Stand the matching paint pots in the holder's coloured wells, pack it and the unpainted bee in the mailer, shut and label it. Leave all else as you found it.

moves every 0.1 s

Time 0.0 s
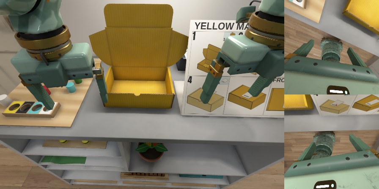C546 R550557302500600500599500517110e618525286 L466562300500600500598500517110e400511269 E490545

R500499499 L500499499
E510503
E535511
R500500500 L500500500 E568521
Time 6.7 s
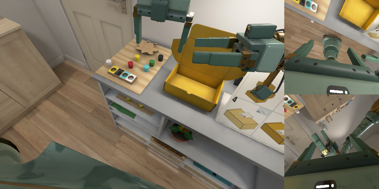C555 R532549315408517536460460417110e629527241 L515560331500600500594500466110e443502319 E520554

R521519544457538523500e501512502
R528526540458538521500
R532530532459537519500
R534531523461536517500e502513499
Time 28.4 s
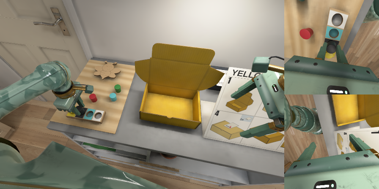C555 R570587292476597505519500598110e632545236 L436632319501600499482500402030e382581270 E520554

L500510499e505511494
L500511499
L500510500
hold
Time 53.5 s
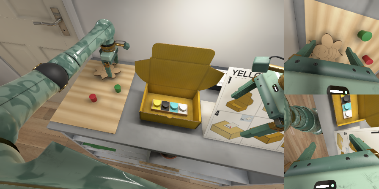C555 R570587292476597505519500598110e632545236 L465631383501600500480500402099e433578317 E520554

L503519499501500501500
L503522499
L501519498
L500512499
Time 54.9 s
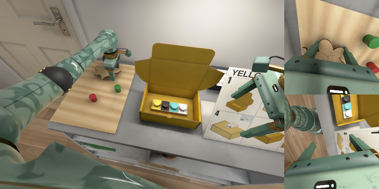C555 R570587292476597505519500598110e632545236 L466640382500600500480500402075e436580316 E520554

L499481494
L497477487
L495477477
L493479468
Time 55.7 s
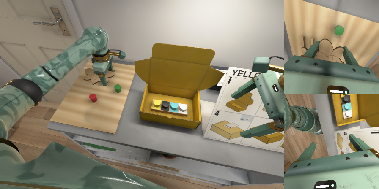C555 R570587292476597505519500598110e632545236 L461626358500600502481502402075e412583305 E520554

L501494453
L511495458
L523496463e501502499
L534498469
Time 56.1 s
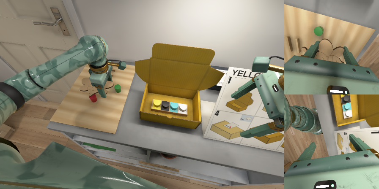C555 R570587292476597505519500598110e632545236 L465624340500600501481501402075e405582302 E520554

L543499474
L547499479500500500500
L550499482e538508515
L550499485e541508513
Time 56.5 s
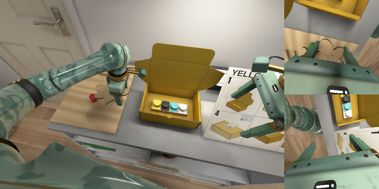C555 R570587292476597505519500598110e632545236 L485623330499600500481500402075e418585307 E520554

L551499487e544505512
L551499489e546503511
L552500490e548503508
L553500490e549502504
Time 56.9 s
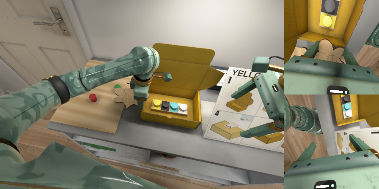C555 R570587292476597505519500598110e632545236 L504623326499600500481500402075e438586312 E520554

L552499491e549500501
L552499491e549500497
L551500491e549499493
L551500491e549498490
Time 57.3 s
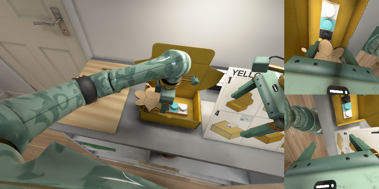C555 R570587292476597505519500598110e632545236 L529623322499600500481500402075e459586311 E520554

L545501494
L537502496
L526501498
L517501498
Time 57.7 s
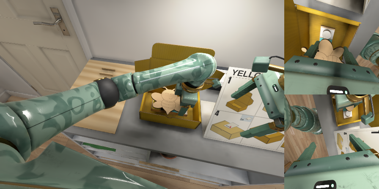C555 R570587292476597505519500598110e632544236 L545624319499600500481500402075e475583307 E520554

L508501499
L502500500
hold
hold
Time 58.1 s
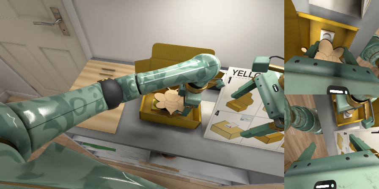C555 R570587292476597505519500598110e632545236 L547624319500600500481500402075e477583306 E520554

L500505502
L501510504
L502516505
L502520504
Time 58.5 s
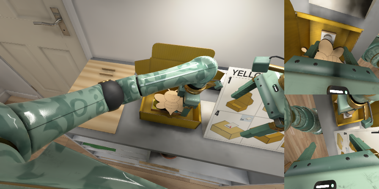C555 R570587292476597505520500598110e632545236 L548628321500600500481500402075e478584305 E520554

L501520502
L500516501
L499509501
L499505500
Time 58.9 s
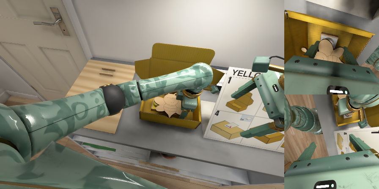C555 R570587292476597505519500598110e632545236 L548635322500600500481500402075e478586303 E520554

L500502500500501500500
L500500500500501500517
hold
hold
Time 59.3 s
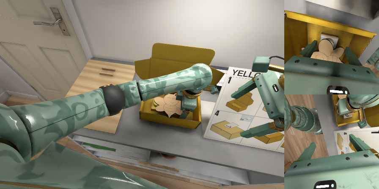C555 R570587292476597505519500598110e632545236 L548636322500600500480500402092e478586303 E520554

hold
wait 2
R500499497500501500460 L500497500
R501499494500501500460 L500493500
R501499495500501500460 L499487500
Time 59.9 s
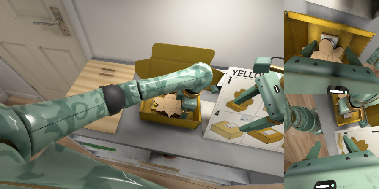C555 R570587291476597505520500598070e632544235 L548635322500600500480500402092e478586303 E520554

R500499497500501500474 L496484500
L489483502
L482485505
L471491508e475505508
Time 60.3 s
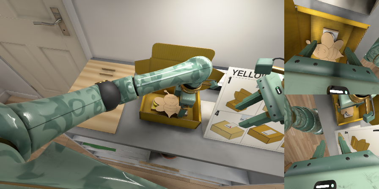C555 R570586290476597505521500598044e632544234 L545629322500600501480501402092e474585306 E520554

L461497510
L454502511
L453505512
L456505511
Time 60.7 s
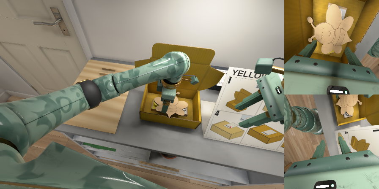C555 R570586290476597505521500598044e632544234 L529628327500600501480501402092e457588310 E520554

R500500500 L460504509e465505500
L466503507
L470502506
L474501505
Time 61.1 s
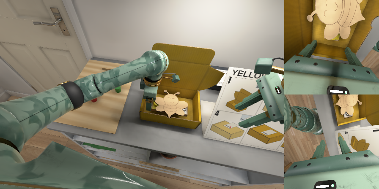C555 R570587290476597505521500598044e632544234 L511630331500600501480501402092e443590310 E520554

L476501505
L476500505
L476500505
L479500504e483501496
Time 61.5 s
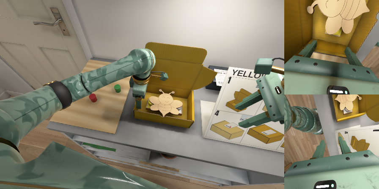C555 R570587290476597505521500598044e632544234 L501630334500600500480501402092e434589309 E520554

L482500503
L487500502
L492500501
L496500500
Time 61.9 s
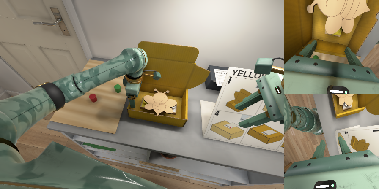C555 R570587290476597505521500598044e632544234 L496630335500600500480500402092e429589308 E520554

hold
hold
L501494500
L501487499500500500489
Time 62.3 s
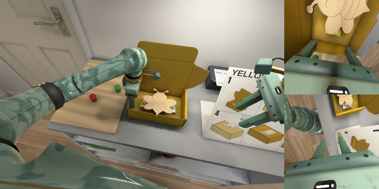C555 R570587290476597505521500598044e632544234 L496629335500600500480500402092e429589308 E520554

L499478498
L495470498500500500478
R498499500 L489464498500500499500
R496499502500500499496 L483463498499500498484e480477509
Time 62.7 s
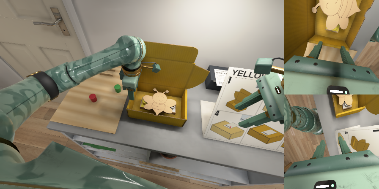C555 R570587290476597505521500598044e632544235 L493618334501600501480501402059e425581313 E520554

R489499506 L478467499498500495500
R481500511500499500492 L477473501498500491497
R470500517 L479480503497500487500
R463499522501499500494 L482485505496500485500
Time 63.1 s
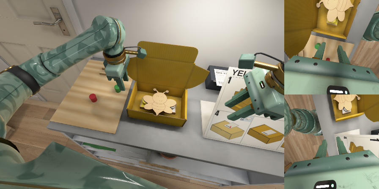C555 R562587295476597504520500598032e628544244 L485606334513599498480501402040e413576311 E520554

R464499528 L484488506496500483500
R469500533 L485488507496500482500e478510478
R479500539 L485488507496500482500e481510479
R490499545 L486487507496499482500e484508481
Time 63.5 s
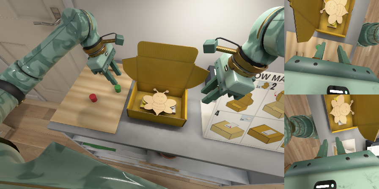C555 R549587309477597505520500598026e617544260 L478601337538592492480500402040e404579303 E520554

R502500549 L488487511497499484500
R511500551501500500504 L491488515497500485500
R519502549 L497490522498500489500
R524504545501500500508 L503492529498500492500
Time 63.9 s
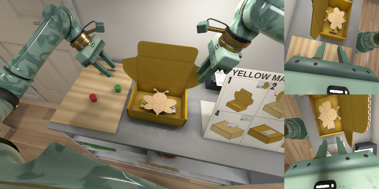C555 R553587330477597504519500598030e608545269 L474595344557581489481500402040e402581299 E520554

R527506537 L507494533499500496500
R527506529501501500503 L509495532
R522504519 L508496525e521497516
R516502511 L506497516
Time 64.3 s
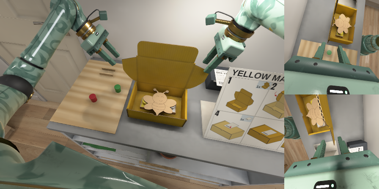C555 R563589342477597504519501598040e602546273 L477593357560579487480499402040e410579307 E520554

R509501505 L503499507
R503500501501500500500
L500500500
hold
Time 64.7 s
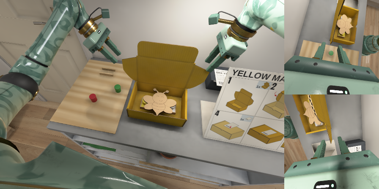C555 R565590344477597505519500598040e602546273 L478593359560579488480500402040e412579308 E520554

hold
hold
R499503499500500500496 L504504499500500499497
R498508499500500500488 L508509498500500499488
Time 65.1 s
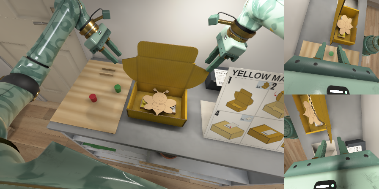C555 R565591343477597505520500598028e602546273 L479595359560579488480500402028e413580308 E520554

R497514498 L514516496
R496517497500500500496 L518519496500500500496
R496516497 L516518496
R498511498 L512512497
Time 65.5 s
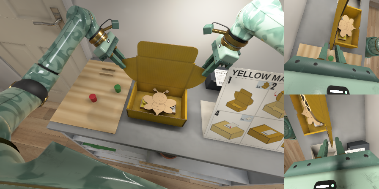C555 R563597343477597505519500598024e602550272 L486602358560579488480500402024e417585307 E520554

R498505499 L506506498
R499502499500500500476 L502502499500500500476
hold
hold
hold
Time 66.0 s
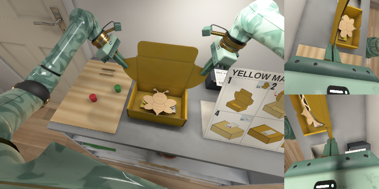C555 R563598343476597504519500598002e602551272 L487603358560579488480500402002e418586307 E520554

R500499499501501500500 L499499499
R500499499501503500500 L499499499501497499500
R499499498500505500500 L499499497500494499500
R498499496500509500500 L498499496500491500500e494508490
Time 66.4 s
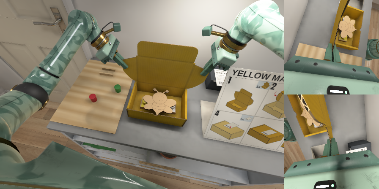C555 R563598342477597506525500597002e603551272 L487603357561579492486500401002e417587305 E520554

R496499495500513500500 L497499494500487500500
R495499493500517500500 L498499492500483500500
R494499492499520500500 L498499491500480500500
R494499492499522500500 L499499490500479500500
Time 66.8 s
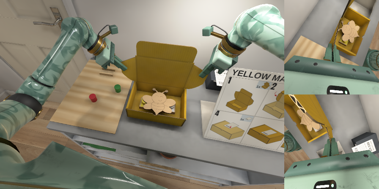C555 R561598340479597512546499589002e607551269 L486603354562578506509500400002e412591299 E520554

R494500493499522500500 L501499490500479500500e493510483
R494500493499521500500 L502499491500479500500e497510485
R494500493499521500500 L504500491500479500500e499509488
R493499493498522500500 L504500491500479500500e501508490
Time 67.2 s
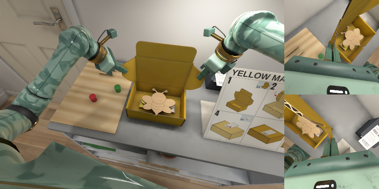C555 R559598337484597519572499570002e609549267 L486603351557578525540500408002e410595292 E520554

R492499494498521500500 L505499491500479500500e504508492
R492500495499521500500 L506499491500479500500e507508495
R492500495499521501500 L507500492500479500500e511508497
R492500495499521501500 L508500492500479500500e514509498
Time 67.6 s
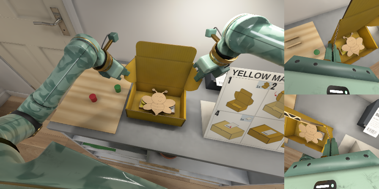C555 R555598335491597523592499540002e609546268 L488603347545578543570499429002e412598289 E520554

R491500496500521500500 L508500492501479500500e518510498
R490501495501521501500 L508501491502480499500e521513495
R490502494503521501500 L509502491504480499500
R490503492505521501500 L510503490506480498500
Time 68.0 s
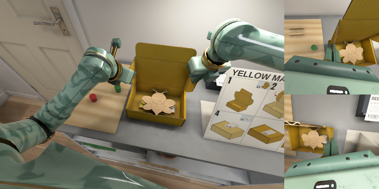C555 R552599333500595530600498508002e608543269 L491603344529576559589501455002e421604287 E520554

R490504491507520501500 L509505489508481497500
R489505489509519501500 L508506488509483496500
R490507488510517501500 L507507488510485496500
R491509488512512501500 L506509488512488496500
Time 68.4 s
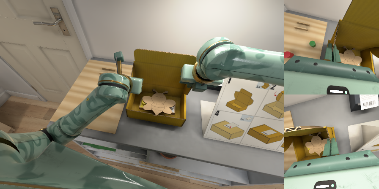C555 R548601329510589544598499481002e606542270 L494606339516564575598499481002e428610278 E520554

R493511487513508500500 L504511488514492496500
R495512486514504499500 L502512489514497497500
R495513486515501498500 L500513489515500498500e472492496
R496515486515500498500 L500514490516501498500
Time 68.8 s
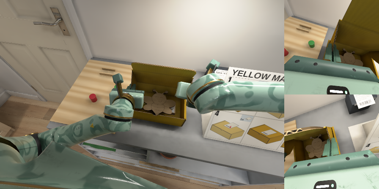C555 R547605325515578561597501475002e607547270 L494609336514546588599496486002e420609274 E520554

R496515487515499497500 L500515491516501498500
R497514488513499498500 L500514492514501499500
R497512490511499498500 L500512493511501500500
R497509493507499499500 L500509495508501500500
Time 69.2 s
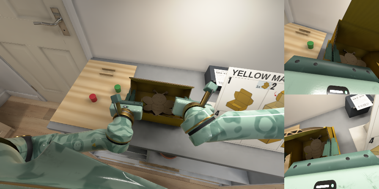C555 R546611320518560578597503475002e606558268 L493615332516523596599495485002e413607271 E520554

R497506495505499499500 L501507496505501500500
hold
hold
L501502499
hold
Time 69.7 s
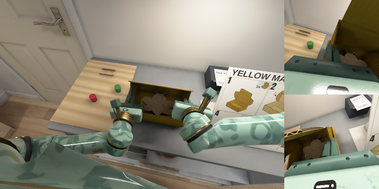C555 R546612319518558580597503475002e605561267 L493616332516520597599495485002e412607270 E520554

R498501499499499500516
hold
hold
hold
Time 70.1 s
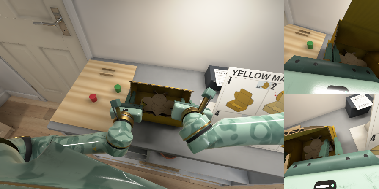C555 R545612319518558579597503476018e605561267 L494616332516520597599495484002e412607271 E520554

R500499499
R500496496
R500493491
R503487485500499500500
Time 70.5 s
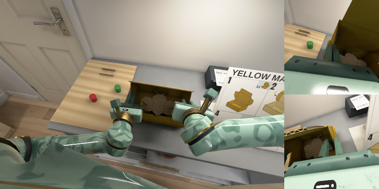C555 R545610317517559579597503476018e606561267 L494616331517520597599495484002e412607271 E520554

R507482482499498500500e511490494
R510478484496496498500e515479494
R511476488492493496500
R511476496487489494500
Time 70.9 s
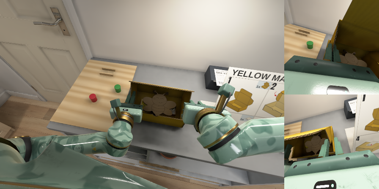C555 R549601310513565575599498484018e612553264 L494616331517520597599495484002e412607271 E520554

R509478503484485492500
R506479508481482491500
R504479510479481490500
R502478511479480490500
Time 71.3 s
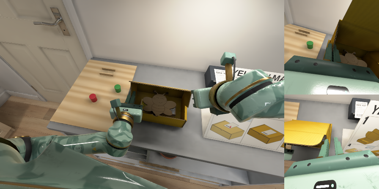C555 R552593313507580559599485508018e617536261 L494616331517520597599495484002e412607271 E520554

R501478512479479490504
R497481512480478491500
R491484512482477492509
R482489513484475493500
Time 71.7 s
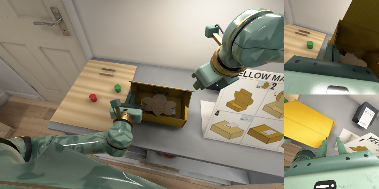C555 R549584319504595532586480548031e612526264 L494616331517520597599495484002e412607271 E520554

R475493514486473494512
R467497514488472496500
R463499514489471497512
R461500515490471497500
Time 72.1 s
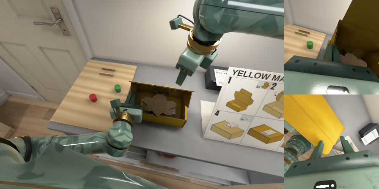C555 R537583324500599516561487578055e598527275 L494616331517520597599495484002e412607271 E520554

R463501515491472498508
R467500513492475499500
R473501510494479499503
R481500507496485499500
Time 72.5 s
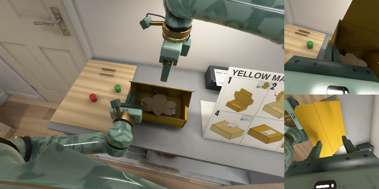C555 R523583330499600503528498596066e580530283 L494616331517520597599495484002e412607271 E520554

R488500505498491499500
R495500502499496499500
hold
hold
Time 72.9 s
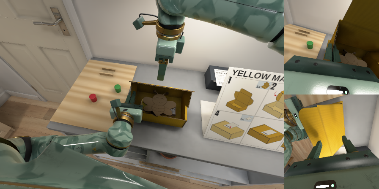C555 R520583331500600500520500598066e575531284 L494616331517520597599495484002e412607271 E520554

hold
R500500500
R500501498
R501504494
R502508489
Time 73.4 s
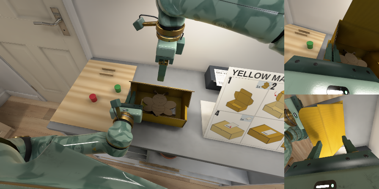C555 R520584331500600500520500598066e576531284 L494616331517520597599495484002e412607271 E520554

R501513485500501500500
R500517485
R499521487500501500500
R500525491
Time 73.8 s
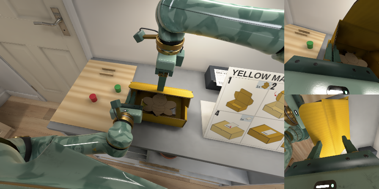C555 R520591324500600500521500598066e580534284 L494616331517520597599495484002e412607271 E520554

R501527496
R502527502
R502527507
R502524509501500500500
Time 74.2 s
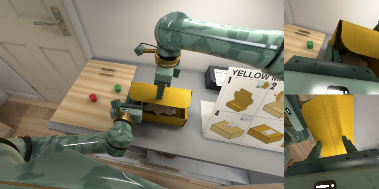C555 R520601324500600499521501598067e580541284 L494616332517520597599496484002e412607271 E520554

R502518509
R502511506
R501506503
hold
